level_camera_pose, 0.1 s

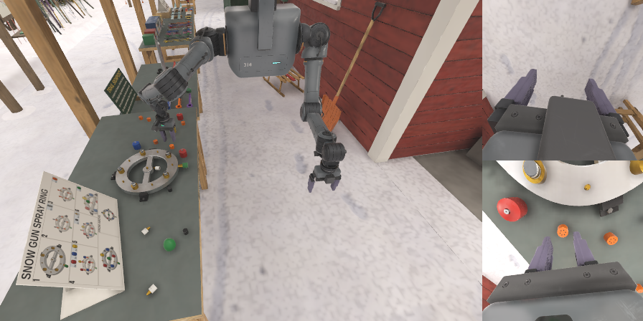R -423 766 998, 0 100 0, -100 0 5, 40. L 332 784 643, 0 100 0, -100 0 -8, 94. Base. Camera 832, -2 69 73, 100 3 0
R394691500500600500400500505040 L583696411500600500400500492094 B500500500

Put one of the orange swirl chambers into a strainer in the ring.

R394693500
